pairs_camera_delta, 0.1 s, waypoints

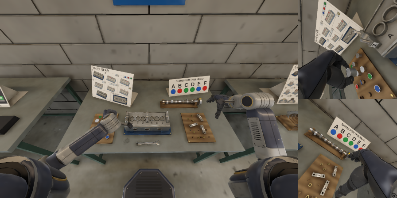R 390 58 607, 0 65 76, 0 -76 65, 96, tips 15 -12 123, 21 106 124, 4 106 125, -13 107 122, -28 104 102. L -259 146 655, -50 58 65, 1 75 -66, 13, tips 15 -28 125, 15 -67 125, 7 -45 63, -10 -41 57, -22 -41 51. Base. Head 0 49. Camera 743, 0 -66 -75

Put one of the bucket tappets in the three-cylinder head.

R: position x=+0 y=+0 z=+0 rotation rx=-0.3 ry=+0.0 rz=+0.1 | L: position x=+41 y=-28 z=-10 rotation rx=-0.1 ry=+0.0 rz=+0.1 grip=-13 thumb thumb_x=+1 thumb_y=-12 thumb_z=-3 index index_x=+2 index_y=+12 index_z=-3 middle middle_x=+0 middle_y=+0 middle_z=-1 ring ring_x=-1 ring_y=-1 ring_z=-1 little little_x=+0 little_y=+0 little_z=+0 | base forward=+0 left=+0 turn_left=+0.0 | head pan=-0.3 tilt=+0.0
